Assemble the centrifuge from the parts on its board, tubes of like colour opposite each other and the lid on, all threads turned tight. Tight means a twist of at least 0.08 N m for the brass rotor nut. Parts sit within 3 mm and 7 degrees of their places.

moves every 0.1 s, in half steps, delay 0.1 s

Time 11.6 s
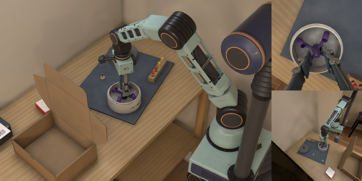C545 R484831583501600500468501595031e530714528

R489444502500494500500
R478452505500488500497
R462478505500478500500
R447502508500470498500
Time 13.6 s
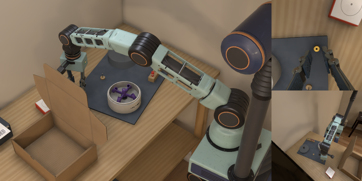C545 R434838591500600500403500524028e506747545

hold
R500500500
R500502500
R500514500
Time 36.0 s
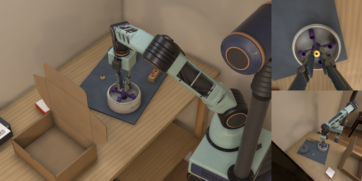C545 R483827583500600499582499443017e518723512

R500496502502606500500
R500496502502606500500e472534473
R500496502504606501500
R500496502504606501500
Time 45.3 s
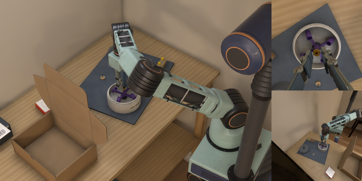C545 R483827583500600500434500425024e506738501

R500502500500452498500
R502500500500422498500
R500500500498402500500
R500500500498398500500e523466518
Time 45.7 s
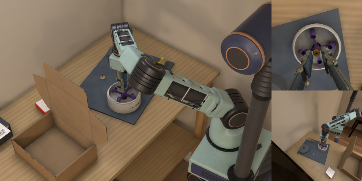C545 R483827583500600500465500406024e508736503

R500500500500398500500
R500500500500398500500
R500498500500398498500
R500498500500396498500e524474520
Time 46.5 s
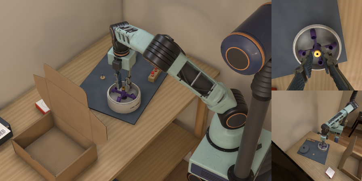C545 R483827583500600500594500466024e519722513

R500500500499398498500
R500500500498396500500
R500500500500396500500e523484524
R500500498500398500500
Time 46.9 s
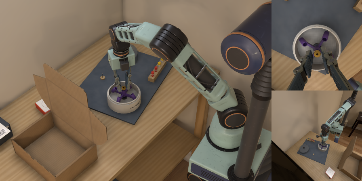C545 R483827584500600500591500542024e525717519

R500500500498398500500
R502500500499398498500
R500500500500398500500e516490518
R498500500500398500500
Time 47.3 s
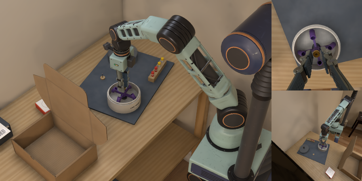C545 R483827583500600500534500594024e530714524

R500500500500398500500
R500500500498396500500
R500500500498396500500
R500500500500398500500
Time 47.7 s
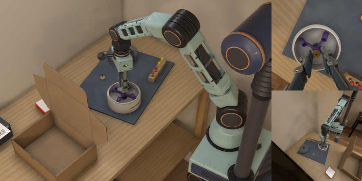C545 R483827583500600500458500591024e534712529

R500500500500398500500e513496513
R500500500500398500500
R498500500500398500500
R500500500500396500500
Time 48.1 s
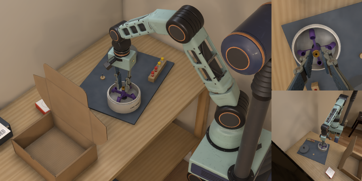C545 R483827583500600500406500534024e537711533

R500500500500420500500
R500500500500462500500
hold
hold
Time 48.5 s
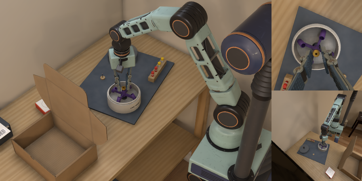C545 R483827583500600500402500479024e539710536

R500500500500502500476
hold
hold
hold
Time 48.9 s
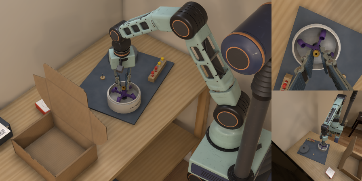C545 R484827584500600500402500479018e539710536

hold
hold
R498500500500522500500
R498500500500564500500
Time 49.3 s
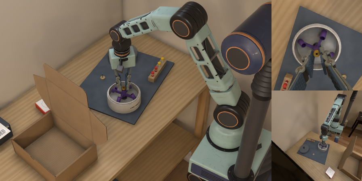C545 R484827584500600500402500479017e539710536

R498500500500592500500e484504480
R498500500500600500500
R496500499502602500500
R496500499502602500500
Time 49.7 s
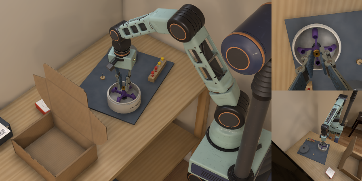C545 R484827584500600500407500538017e537711533

R496500499500602502500
R498498500501602502500e481506475
R496498499502602500500
R496498501502600500500
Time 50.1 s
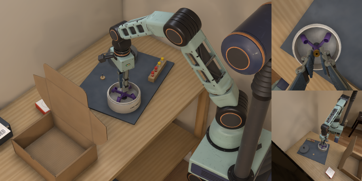C545 R484827583500600500460500592017e533712528

R496498501501602502500
R498498501501602502500
R498498501502602500500e478512472
R498498501502602500500
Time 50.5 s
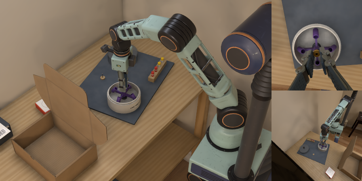C545 R484828583500600500534500594017e530714524

R498498501502602500500
R500498500502602500500
R500498500502602500500e474518469
R500498498502602500500
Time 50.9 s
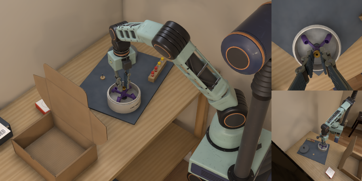C545 R483827584500600500590500543018e525717519

R499498498502602500500
R498500500500600500500
R498500500500602502500e473528475
R498500500501602502500
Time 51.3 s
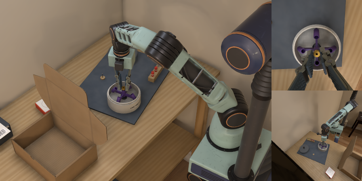C545 R483827583501600500595499468017e519721513

R498500500502602500500
R500500502500602500500
R500500502500578502500e477526482
R500500502502538500500
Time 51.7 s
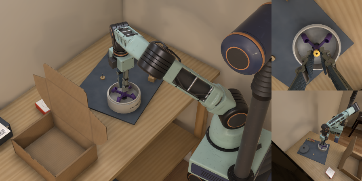C545 R483827583501600499546499411018e514727508

hold
hold
R500500502500500500510
R500500502500500500508
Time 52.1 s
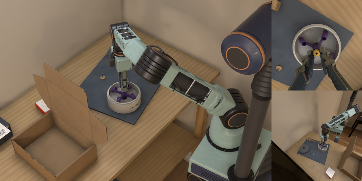C545 R483827583501600500530500405017e512730506

hold
R502500500500498500500
hold
hold
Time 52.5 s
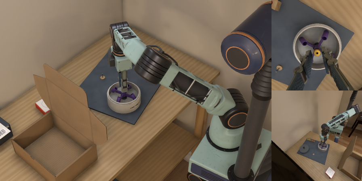C545 R483827583500600500531500405025e512730506

hold
R500476500
R503454503500498500500
R523464526499486504500
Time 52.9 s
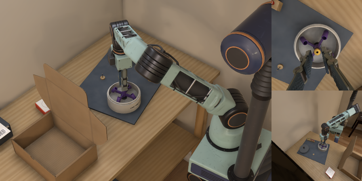C545 R483824584500600500531500405025e512729506

R543492553497472505500
R554508566494468507500
R558510567496466507500
R557510565497466505500e512496569
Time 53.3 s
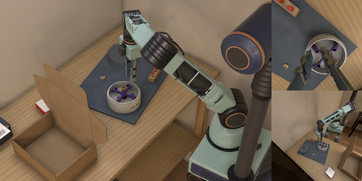C545 R492822595496600497549499413025e517724516

R557512565497466505500e508504572
R554514566495466505500
R556512567495466505500
R557512565495466505500
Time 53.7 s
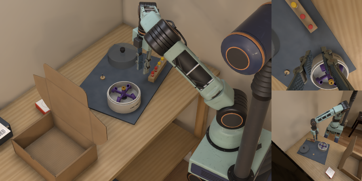C545 R505824609493599492570499429025e519723532

R555512562495466505500
R550512559495468505500
R543516553495472503500
R529522534498482501500e502526544
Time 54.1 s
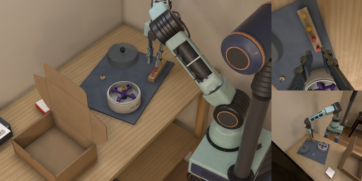C545 R516827623492599486586500449025e524727550

R515524516500490502500
R505514505500496500500
hold
hold
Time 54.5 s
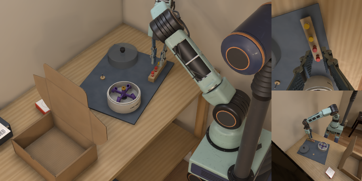C545 R519831627492598484589500455025e524731557

hold
R495514503
R491530504
R493534503
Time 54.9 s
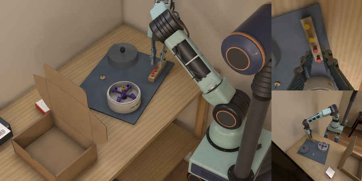C545 R519833627493598484589500455025e524732557

R498526500
R500514498
hold
R500500500
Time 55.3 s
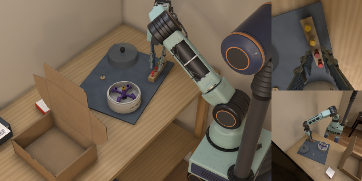C545 R518838627493598484589499455025e523734558

R500500500500500500484
hold
hold
hold
hold
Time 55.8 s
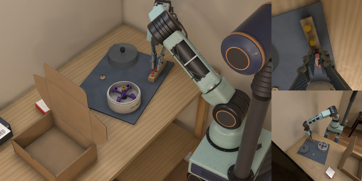C545 R518838627493598484589499455012e523734558

hold
R498478500500500500497
R498454500502500500497
R497440497502500500505
R489440487504500499500
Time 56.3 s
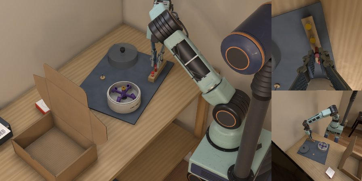C545 R518833627492599485589500455012e524732557

R470452464512500493500e488466427
R451468439522500487500e475466389
R439482426528500484500
R436488423528500484500
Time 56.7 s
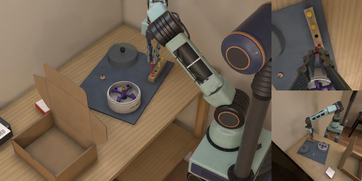C545 R512823620497600494589500455012e522724542

R436492423528500484500
R436494423526500486500
R436492423528500486500e478526376
R438492426528500486500
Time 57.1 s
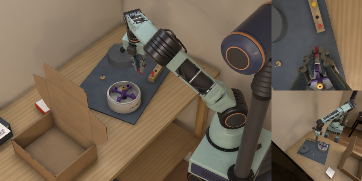C545 R498821602508598516589500454012e519722514

R441496428524500485500
R450500441521500489500
R468512462514500493500
R484520480507500496500
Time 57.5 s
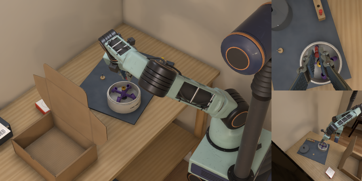C545 R486820587518592535589500454012e515731490

R494514492
R499504498
hold
hold
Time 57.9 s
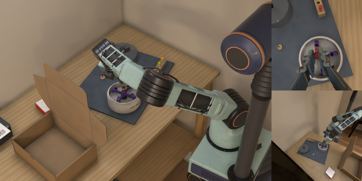C545 R484822584520590538589500454012e513734487

R503508503
R507514506500498502500
R506516508
R506516508
